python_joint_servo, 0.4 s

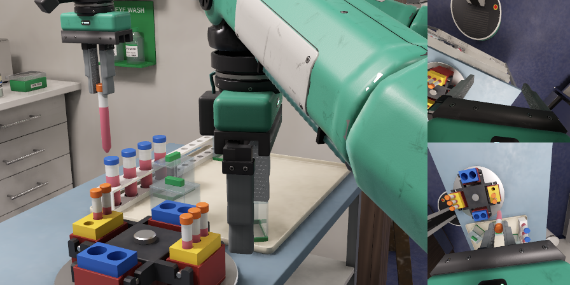R joints 109 16 -95 67 -74 98 -22, 687 -72 1169, -1 -1 -100, 96 -29 -1, 18. L joints 107 75 -81 133 -69 105 -118, 379 328 1133, 0 0 -100, 0 100 0, 110. Torso joints 640. Base. Camera 306 843 1354, 20 -94 -28, -98 -20 -2
right.servo_j([1.899, 0.287, -1.650, 1.168, -1.283, 1.719, -0.386])
right.gripper.move(0.018)
left.servo_j([1.859, 1.302, -1.406, 2.322, -1.205, 1.836, -2.066])
left.gripper.move(0.110)
torso.move(0.640)
base.move(0.000, 0.000, 0.000)

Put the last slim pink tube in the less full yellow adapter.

right.servo_j([1.842, 0.127, -1.656, 1.054, -1.309, 1.667, -0.348])
right.gripper.move(0.000)
left.servo_j([1.860, 1.297, -1.405, 2.322, -1.204, 1.836, -2.061])
